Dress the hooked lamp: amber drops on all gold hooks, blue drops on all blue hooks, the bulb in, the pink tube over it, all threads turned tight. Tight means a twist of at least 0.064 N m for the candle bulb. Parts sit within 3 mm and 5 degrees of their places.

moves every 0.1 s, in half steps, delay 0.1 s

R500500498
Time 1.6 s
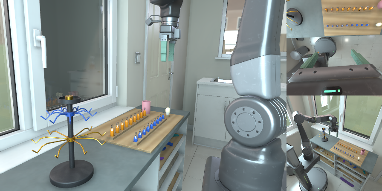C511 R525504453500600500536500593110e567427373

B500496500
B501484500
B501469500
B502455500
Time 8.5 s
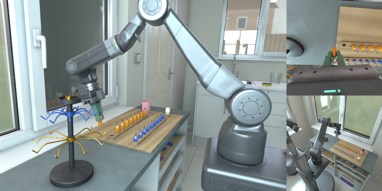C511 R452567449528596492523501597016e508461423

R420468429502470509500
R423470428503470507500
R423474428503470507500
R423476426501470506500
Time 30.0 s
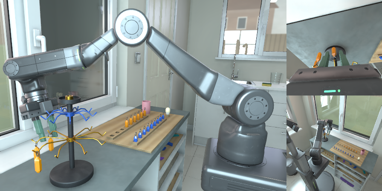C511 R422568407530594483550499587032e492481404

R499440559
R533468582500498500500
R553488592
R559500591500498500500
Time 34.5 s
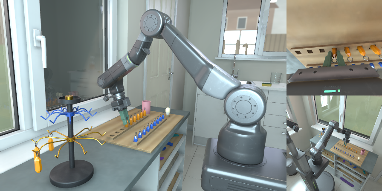C511 R482584493531594485542500591016e514467451

R483430470502508500500
R466440446502516502500
R449460427502524502500
R441474417500528500500
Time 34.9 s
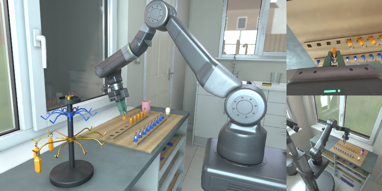C511 R476572485528595484550499587016e515461444

R440478413500528502500
R442482413500530502500
R442484413500530502500
R439486415500528502500
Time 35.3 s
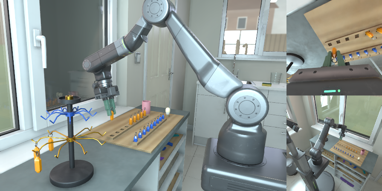C511 R463567467524595479568499574016e513459435

R439486415500528502500
R441488415498530502500
R442490413498530500500
R442490413498528500500
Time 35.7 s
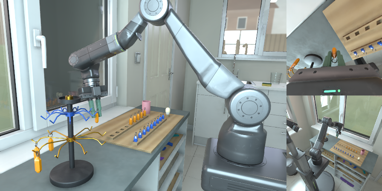C511 R450565448518595474582500557016e509460426

R444492411498528500500
R450498415496526499500
R459504418496524499500
R478512437498516502500
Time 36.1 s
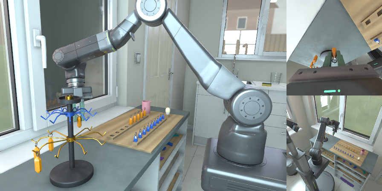C511 R438564429514594469592499540016e506462418

R496518458
R503512482
R503504495500500500500
hold
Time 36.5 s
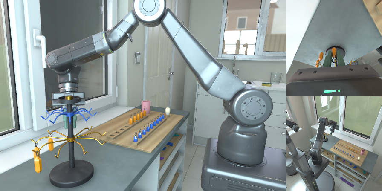C511 R436567421512594468594500535016e505463416

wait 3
R504498503
R503498505
hold
hold
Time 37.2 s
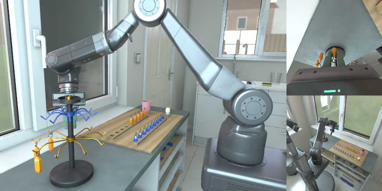C511 R436567422512594468594500535016e505463416

hold
R505508493
R509516485
R509518484
R509514485
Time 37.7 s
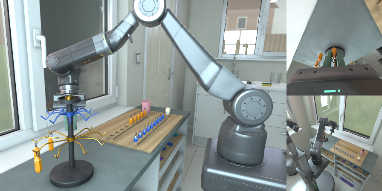C511 R437570420512594468594500535016e505463415

R509514485
R507512487500500500516
R504512489
R504510493
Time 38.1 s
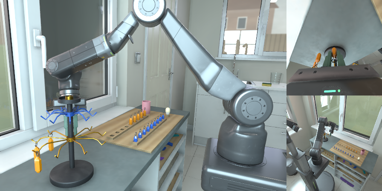C511 R438573417512594468594500535016e504463414

hold
hold
hold
hold
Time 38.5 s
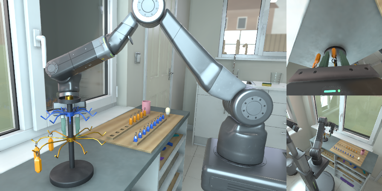C511 R438574416512594468594500535032e504464413

hold
R500478510
R495456524
R491434537
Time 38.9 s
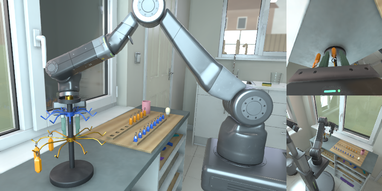C511 R438571418512594468594500535032e505462414

R492424549500498500500
R510440571500490502500
R532468588502482502500
R546490597502476500500
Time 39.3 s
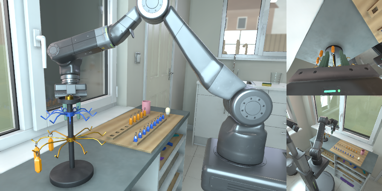C511 R439558433513594470591501541032e509459421

R552500596502474500500
R554506596502474500500
R555508594502474500500
R555512592502474500500
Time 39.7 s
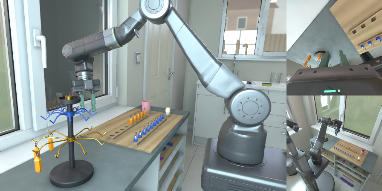C511 R450559454518595473581501558032e512459430

R555514592502474500500
R555514592502474498500
R557514591500474498500
R557516591500474498500
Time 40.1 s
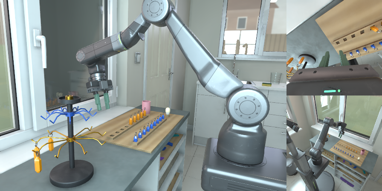C511 R461562472523595478570500571032e514460439

R555516592500474498500
R555518590500474498500
R556520589500474500500
R557524585500474500500
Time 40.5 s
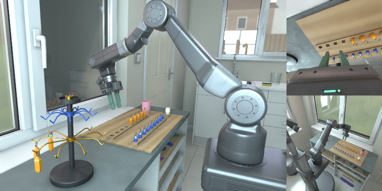C511 R473566492528594482555500584032e516463450

R552528576500478498500
R539532549500486498500
R527534520500492498500
R514520503
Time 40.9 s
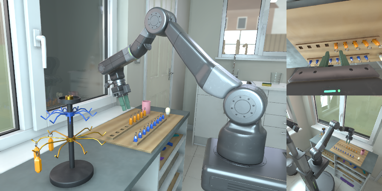C511 R482572506531594485543501590032e517467457

hold
hold
hold
hold
R501498496
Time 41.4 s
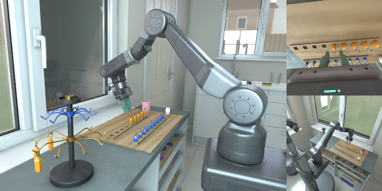C511 R483574506531594486542500591032e516468457

R499498496
hold
hold
hold
R509524494
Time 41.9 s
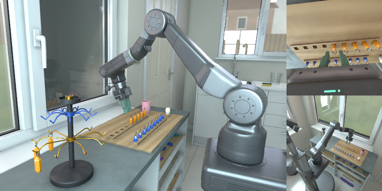C511 R483574506531594486542500591032e516468457

R518548489
R518554489
R516542491500500500468
R511526494
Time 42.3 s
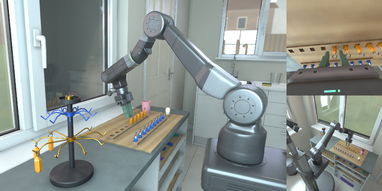C511 R486584504531594485542500591032e515470458

R505510497
hold
hold
hold
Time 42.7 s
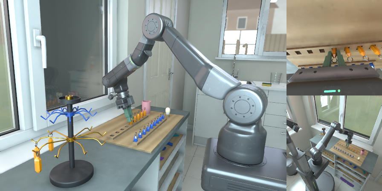C511 R487586504531594485542500591016e514471458

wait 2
R500482498
R501462494502500502500
R498440481504508503500
R491430466504518503500
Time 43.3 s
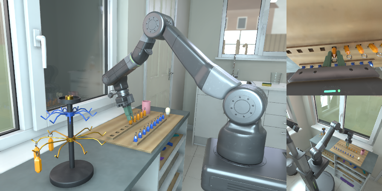C511 R487581503530594486543500591016e517466456

R481444449504526503500
R478466437504532503500
R479480433503536505500
R479484433505538505500
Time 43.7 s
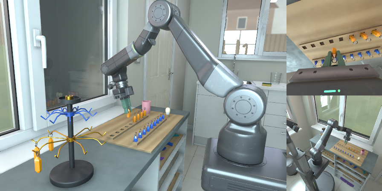C511 R482570490524596483563498577016e520458448

R477486432503538505500
R477486432501536504500
R477488432501536504500
R479488433501538504500
